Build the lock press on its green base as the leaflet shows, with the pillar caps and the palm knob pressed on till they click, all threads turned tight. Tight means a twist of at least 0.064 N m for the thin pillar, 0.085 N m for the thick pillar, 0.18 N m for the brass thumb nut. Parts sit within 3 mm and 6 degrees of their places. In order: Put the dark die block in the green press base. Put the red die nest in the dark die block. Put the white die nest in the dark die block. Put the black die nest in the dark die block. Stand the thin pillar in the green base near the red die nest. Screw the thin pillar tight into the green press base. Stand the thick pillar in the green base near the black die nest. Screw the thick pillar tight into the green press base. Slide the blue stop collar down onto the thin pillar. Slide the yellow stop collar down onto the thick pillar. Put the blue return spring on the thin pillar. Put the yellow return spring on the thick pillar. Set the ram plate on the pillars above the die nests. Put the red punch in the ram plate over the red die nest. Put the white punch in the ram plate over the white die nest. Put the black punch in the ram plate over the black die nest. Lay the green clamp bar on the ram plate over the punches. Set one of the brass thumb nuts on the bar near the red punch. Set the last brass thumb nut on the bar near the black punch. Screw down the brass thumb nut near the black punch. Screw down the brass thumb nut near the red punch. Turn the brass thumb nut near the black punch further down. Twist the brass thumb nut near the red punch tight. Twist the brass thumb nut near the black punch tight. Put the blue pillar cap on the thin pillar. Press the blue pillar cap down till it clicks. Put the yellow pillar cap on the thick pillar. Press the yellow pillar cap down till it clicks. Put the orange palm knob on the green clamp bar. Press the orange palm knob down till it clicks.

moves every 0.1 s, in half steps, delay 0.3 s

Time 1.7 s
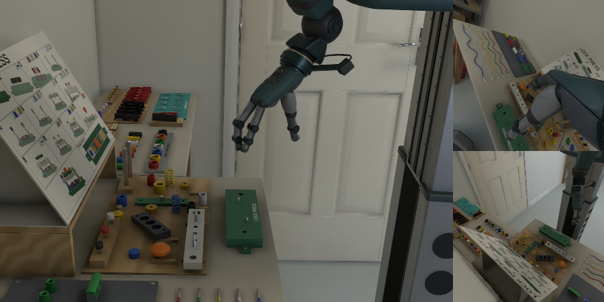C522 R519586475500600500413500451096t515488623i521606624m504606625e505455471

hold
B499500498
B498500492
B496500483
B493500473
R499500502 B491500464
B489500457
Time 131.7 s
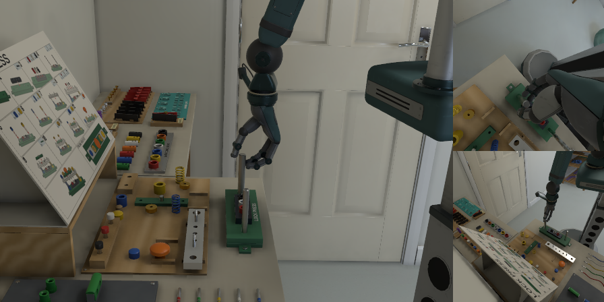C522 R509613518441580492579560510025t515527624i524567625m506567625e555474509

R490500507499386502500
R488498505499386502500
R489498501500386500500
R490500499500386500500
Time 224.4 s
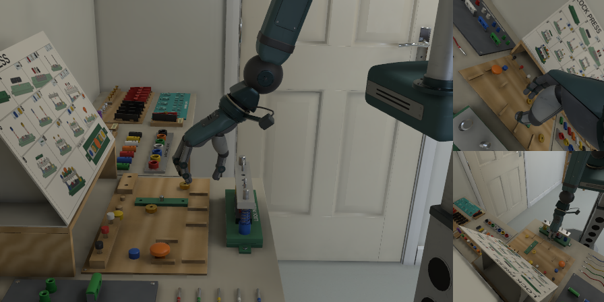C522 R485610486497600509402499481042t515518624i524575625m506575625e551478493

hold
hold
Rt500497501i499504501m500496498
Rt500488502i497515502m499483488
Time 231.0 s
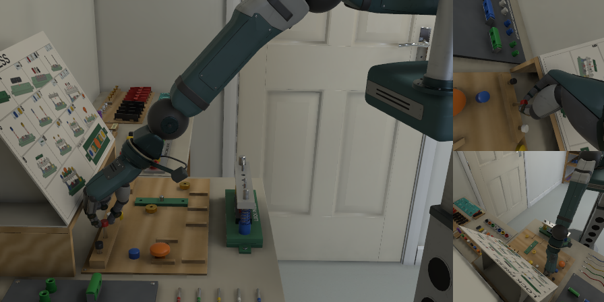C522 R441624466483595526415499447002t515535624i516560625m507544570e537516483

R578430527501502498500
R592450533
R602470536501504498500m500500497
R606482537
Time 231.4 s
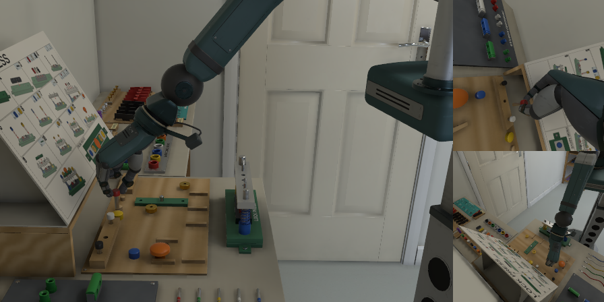C522 R449608469483595526415499447002t515535624i516560625m507544567e541498484

R606492537501504498500
R605498539501504498500
R605502539501504498500
R604502537501506498500
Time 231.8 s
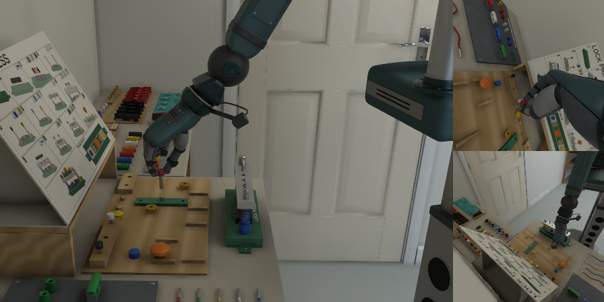C522 R470602476484595526414499449002t515535624i516560625m507544564e550480487

R602504536
R596506535501506498500
R583508531
R565510526500504500500
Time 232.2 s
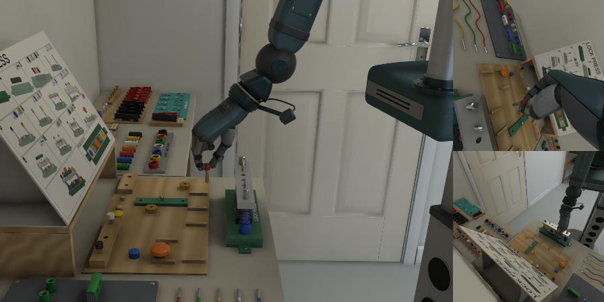C522 R492602483485595527412500452002t515535624i516560625m507544563e557470490

R537508515
hold
hold
hold
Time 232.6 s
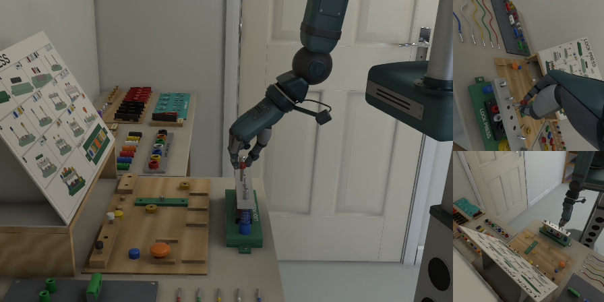C522 R507603489486595527411500455002t515535624i516560625m507544563e561467493

hold
hold
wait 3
R502508501
R502514501
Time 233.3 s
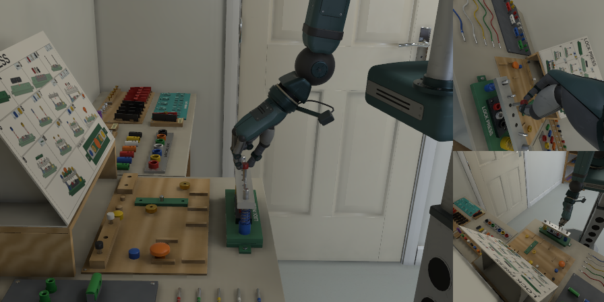C522 R509604489486595527411500455002t515535624i516560625m507544563e561467493

R499518502
R499518502
R502520501
R504522501
R502524501500500500500
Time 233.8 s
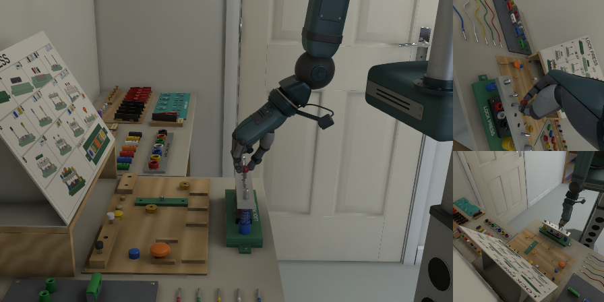C522 R509606489486595527411500455002t515535624i516560625m507544563e559469493

R502524501
R502514501
hold
hold
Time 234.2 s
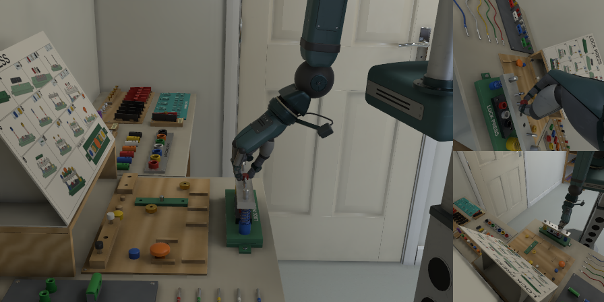C522 R509611490486595527411500455002t515535624i516560625m507544563e555473493

Rt501509497i501491497m500501499
R500500500t500503499i500497499m500501500
Rt500499500i500501500m500499500
Rt500497500i500503500m500499501
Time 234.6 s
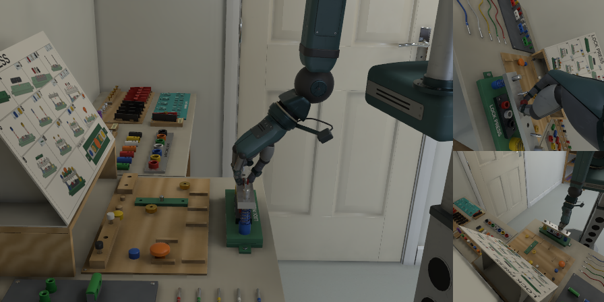C522 R509613490486595527411500455002t515535624i516560625m507544563e554474493

Rt500495500i500505500
hold
Rt500496500i500502500m500500502
Ri500501500m500500506
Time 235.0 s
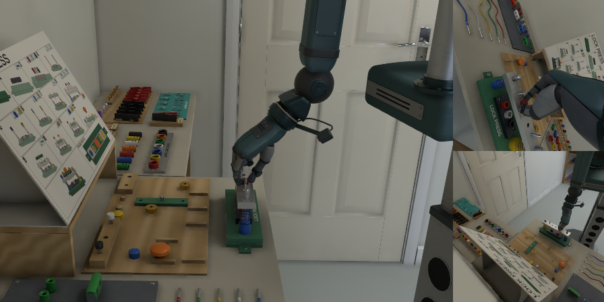C522 R509613490486595527411500455005t515533624i515562625m507544563e554474493

Rm500499507
Rm500500504
R498496499t501499500m499500502
R488482499m499500502
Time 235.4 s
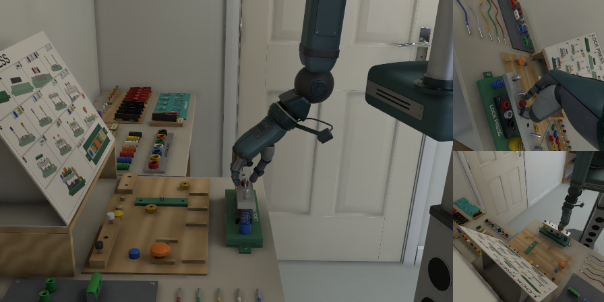C522 R509613490486595527411500455011t515529624i516565625m507544566e554474493

R470470495t500499500
R440472491502496501500m500500502
R412480487504494501500m500500502
R398488485504494501500m500500502
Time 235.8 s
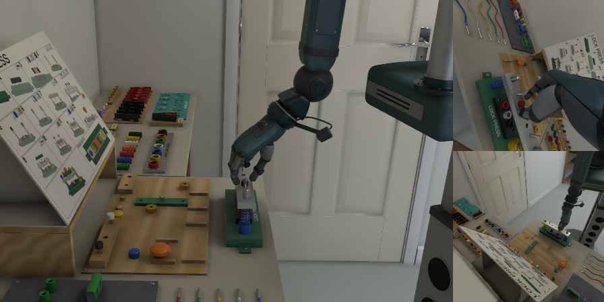C522 R508611490486595527411500455012t515528624i516566625m506543570e555473493

R396494486503496503500m500501502
R398496485503494503500
R398498485503494503500
R396502484503494503500
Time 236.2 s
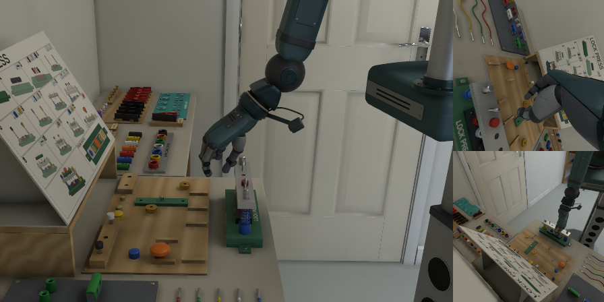C522 R491607487485595529412501452012t515527624i516566625m506543573e555473492

R396508484503496503500
R398514485503496503500
R402524486503496503500
R410540486503496505500
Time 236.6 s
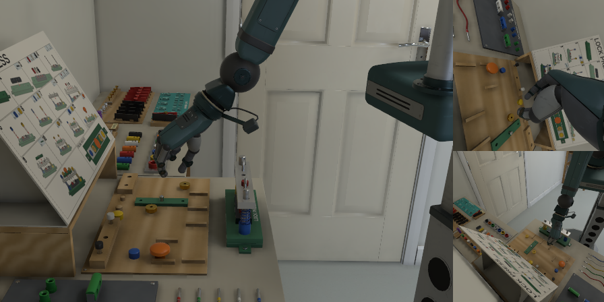C522 R469607484482594531414501449012t515528624i516566625m506544574e549481491

R420556487503496505500
R447562491
R474558496
R492536498
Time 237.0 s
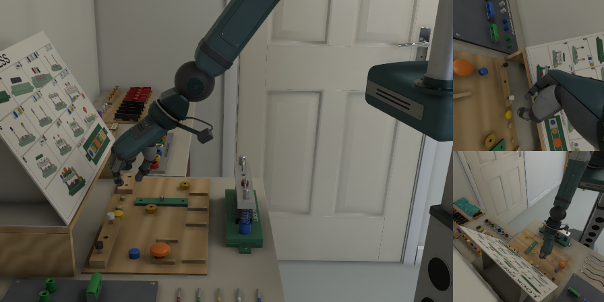C522 R448612481480593532416501446012t515528624i516566625m506544574e541497490

hold
hold
R502500501
hold
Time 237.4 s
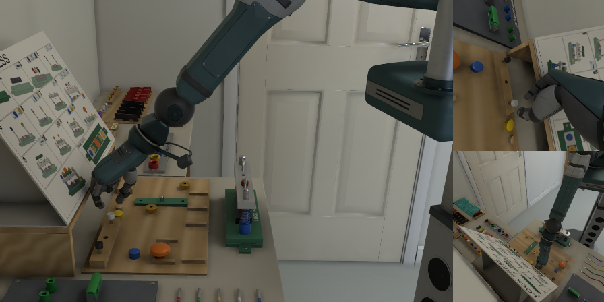C522 R441623480479592532416500445012t515528624i516566625m506544574e537511489

hold
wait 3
R500512500
R501526498
R501532498
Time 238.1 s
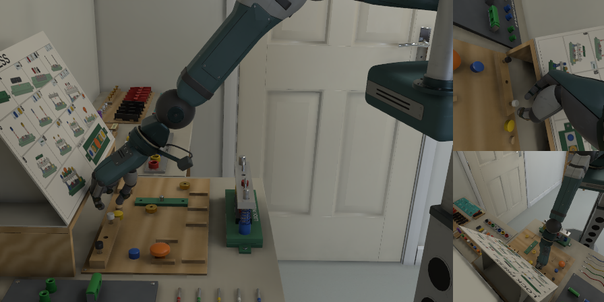C522 R441623480478592532416500445012t515528624i516566625m506544574e537511489

R500526500
R502516501
R500506500
hold
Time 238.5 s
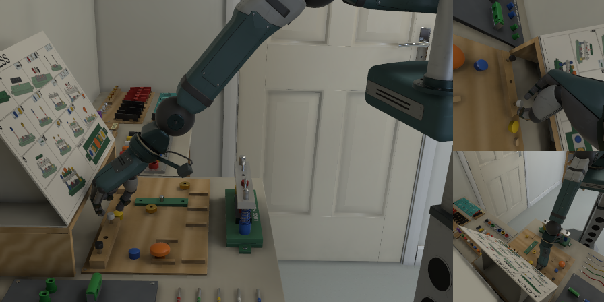C522 R441627480479592532416500445012t515528624i516566625m506544574e536515489

hold
Rt500504500i500496500
hold
Ri500496500
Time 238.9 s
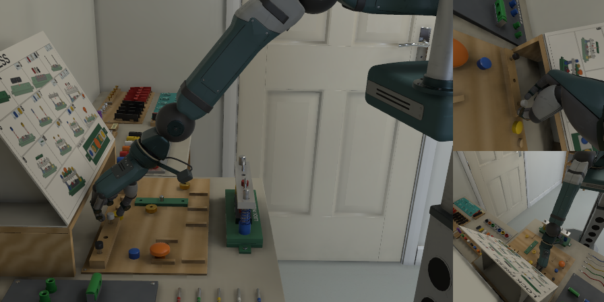C522 R441630480478592532416500445012t515528624i516566625m506544574e536517489

Rt500503500i500496500
Rt500503500i500496500
Rt500503500i500496500
Rt500499500i500499500
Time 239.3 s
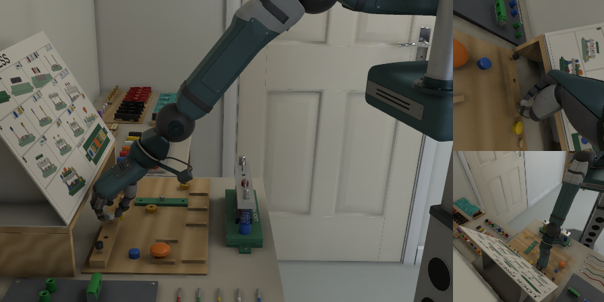C522 R441630480478592532416500445007t515531624i516562625m506544574e536517489

Rt501504499i501495498m500500499
Rt501509498i502491497m500500497
Rt501513496i502488496
R500496500m500500497
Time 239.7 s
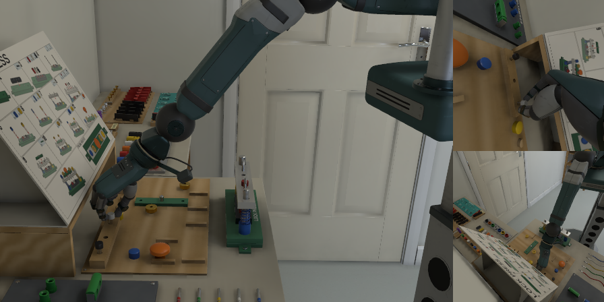C522 R441629480478592532416500445005t515532624i516560626m506544574e536517489

R500480500t501512496i501488496m500500497
R502462501m500500497
R504444501m500500497
R510434503m500500497
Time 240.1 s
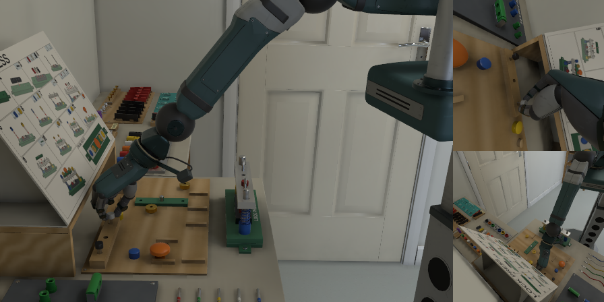C522 R441629480479592532416500445002t515534624i516559625m506544571e536517489

R527422506
R550418513m500500497
R576430518
R593450523501502498500
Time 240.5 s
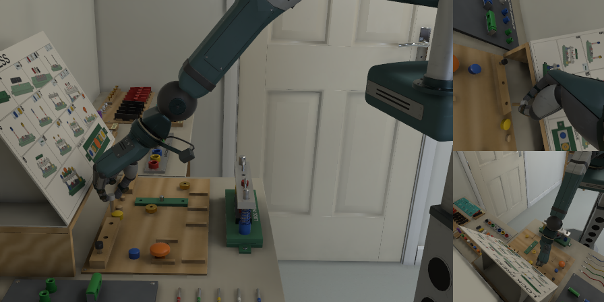C522 R442619480478592532416499445002t515534624i516559625m506544568e538507489

R601468526m500501497
R605482527501504498500
R609492528
R609498528501504498500
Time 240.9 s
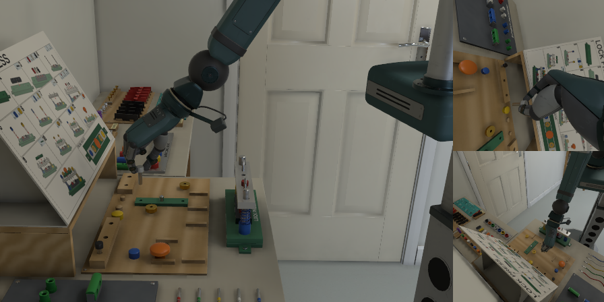C522 R459604484478592533416500446002t515534624i516559625m506544565e546487490

R607500527501504498500
R605502527501504498500
R601504526500504500500
R597506524500504500500
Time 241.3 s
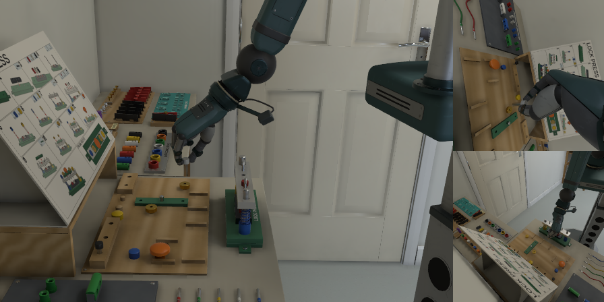C522 R478602489479592533415500447003t515534624i516559625m506545563e554474493

R584508520501504498500
R566510517501504498500
R536508511
R513504506
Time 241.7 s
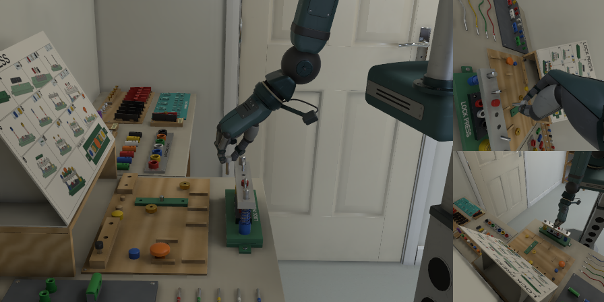C522 R502603494480592534413499450003t515534624i516559625m506545563e559468495

hold
hold
hold
hold
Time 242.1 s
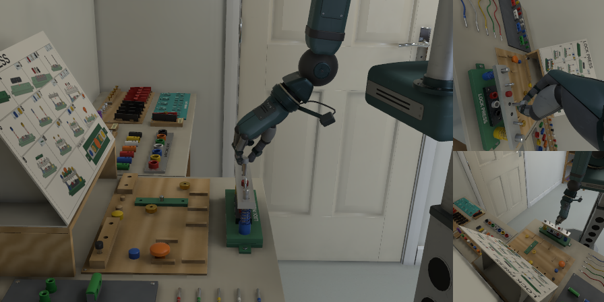C522 R509604496481592534413500451003t515534624i516559625m506545563e560467496

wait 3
R501506496
R501514496
R501516496500500500500
R501516498
R502520501
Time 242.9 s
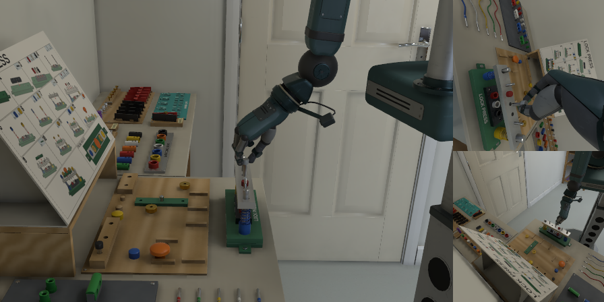C522 R509605496481592534413500451003t515534624i516559625m506545563e559468496

R501524502
R499526502
R500524500
R502514501
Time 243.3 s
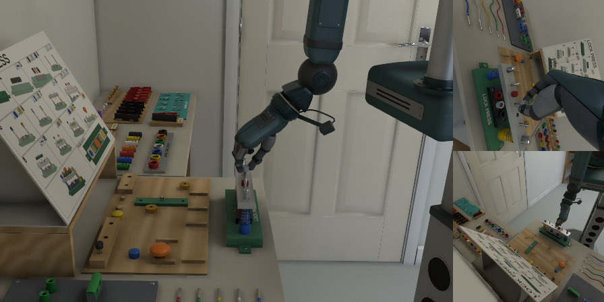C522 R509609495481592534413500451003t515534624i516559625m506545563e556471495

hold
hold
hold
Rt500506498i501494498
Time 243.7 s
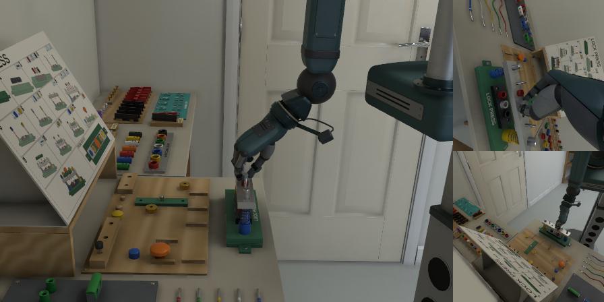C522 R509613496481592534413500451003t515534624i516559625m506545563e553475495

Rt500499500i500499500
Rt500498500i500502500
Rt500496500i499504500
Rt500496500i500504500
Ri500504500m500500501
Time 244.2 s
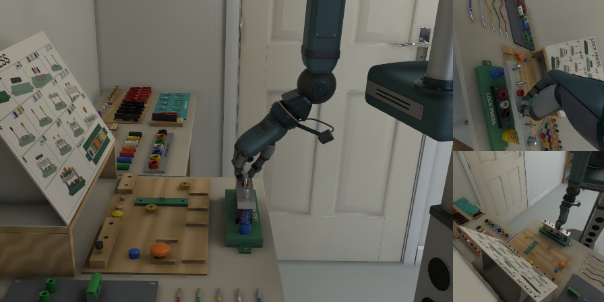C522 R509613496481592534413500451004t515533624i516559625m506545563e553475495

Ri500503500m500500502
Rt500499500m500499507
Rt500499500i500502500m500499504
Rm500499507
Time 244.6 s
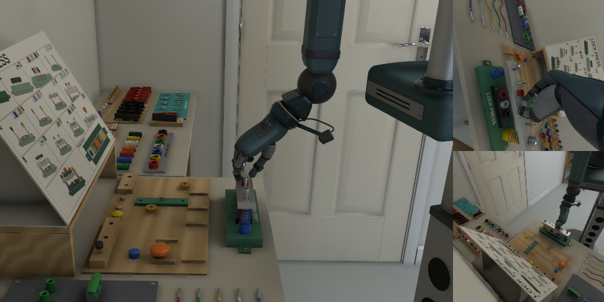C522 R509613496481592534413500451010t515529624i515564625m506545563e553475495

Rm500501504
hold
R493490496m500500502
R483474489500498500500m500500502
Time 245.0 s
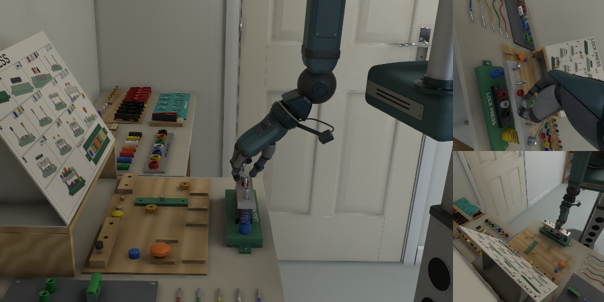C522 R509613496481592534413500451012t515528624i516566625m506544568e553475495

R461468476498496499500t500499501
R437476459498494499500m500500502
R418484447498492499500
R411492442497492497500m500499501
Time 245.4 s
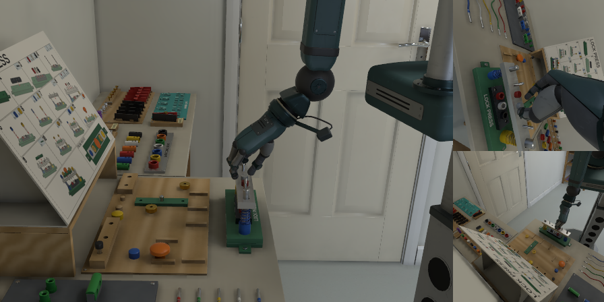C522 R507610495481592534413500451012t515528624i516567625m507544572e555473495

R411494442496494499500
R413496443496494499500
R411498441496494499500
R411500441
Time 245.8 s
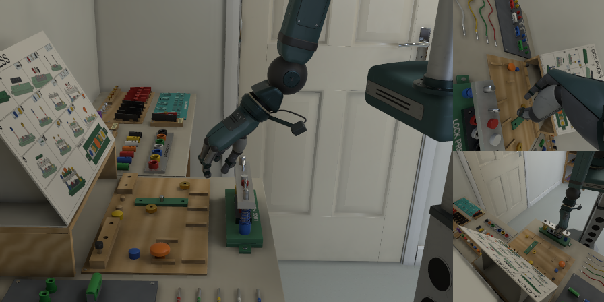C522 R494607486480593531415500447013t515527625i516567625m507544574e555474490

R413502441496496499500
R413504443496496499500
R413510443
R414518444498498499500
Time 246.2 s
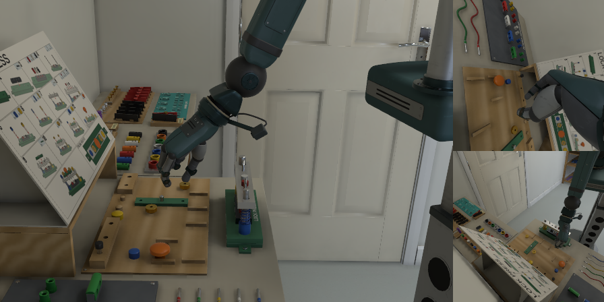C522 R473606473481594528418500443013t515527625i516567625m507543574e550481485

R418532445498498499500
R425548449498498499500
R442558462
R465562477498500501500
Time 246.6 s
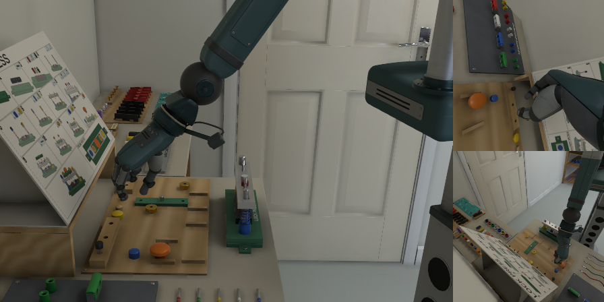C522 R454609461482595526419501441013t515527625i516567625m507543574e544493481

R486548490
R497524495
R501506498
hold
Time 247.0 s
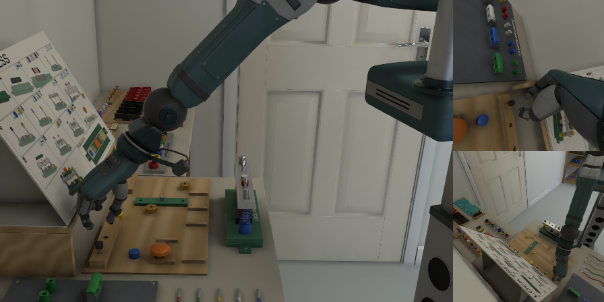C522 R441620453483595525419501441013t515527625i516567625m507543574e538513477

hold
hold
hold
hold
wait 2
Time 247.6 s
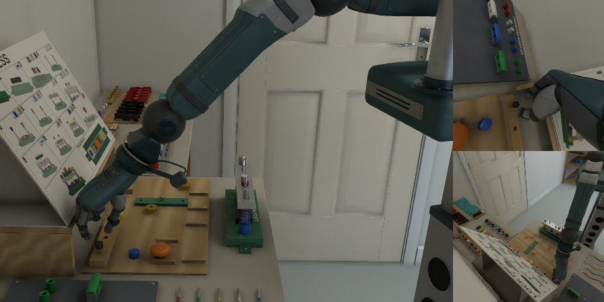C522 R441623453482595524419500441013t515527625i516567625m507543574e538516477

R500512500
R502524501
R502530501
R500528500
R500518500
hold
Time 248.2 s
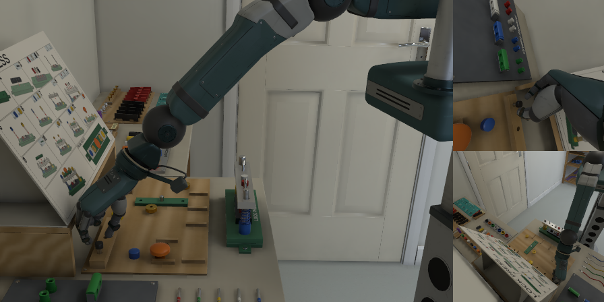C522 R441626453482595524419500441013t515527625i516567625m507543574e538518477

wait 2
Rt500506500i500495500
hold
Rt500506500i500495500
Rt500506500i500495500
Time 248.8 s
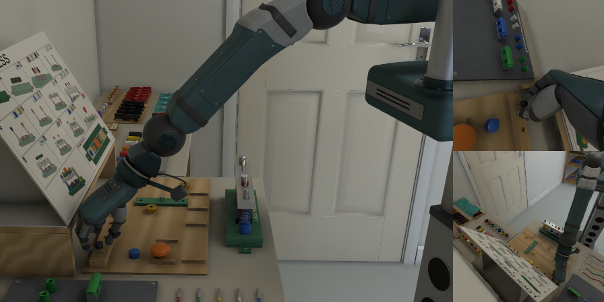C522 R441629453482595524419500441013t515527625i516567625m507543574e537522477

Rt500506500i500495500
Rt500502499i500498499
Rt501506498i501494498m500500499
Rt501511496i502489496m500500497
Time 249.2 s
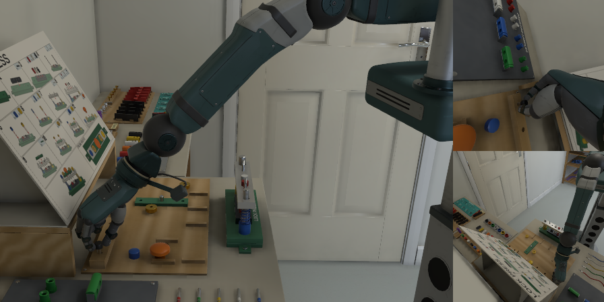C522 R441629453482595524419500441004t515534625i515561626m507543574e537522477

Rt501514495i502487495
Rm500500497
R502488501i502487496m500500497
R500470500m500500497
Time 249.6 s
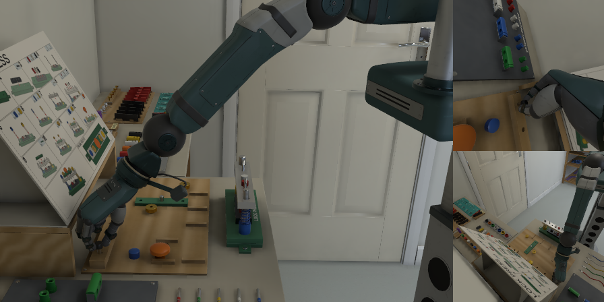C522 R441629453482595524419500441002t515535625i516560625m507544572e537522477

R501450502t502513496m500500497
R505438504
R517426513m500500497
R536418527500502500500
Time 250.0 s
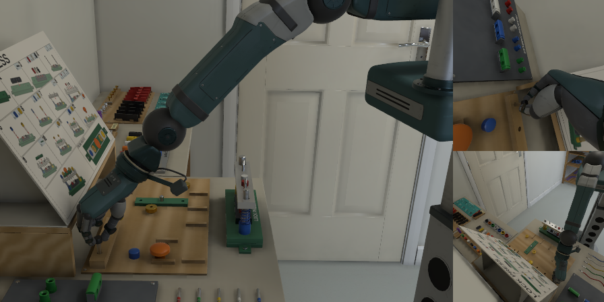C522 R441625453482595524419500441001t515535624i516560625m507544569e538519477

R557424542500504500500
R573440555500506500500m500500497
R583460564501508498500
R588476568501508498500
